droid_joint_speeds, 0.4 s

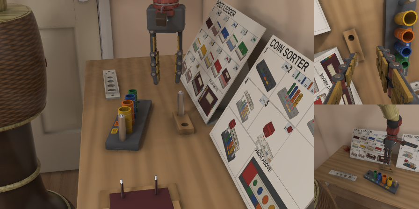R joints 50 32 27 82 0 39 -108, 433 -482 914, -1 0 -100, -85 53 0, 40. Torso joints 292. Base. Camera -8 -1383 1302, 38 82 -43, 90 -43 -3

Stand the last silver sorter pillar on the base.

[-0.13, 0.16, -0.02, -0.15, 0.00, 0.00, 0.13, 0.70, 0.000, 0.000, 0.000, 0.000]
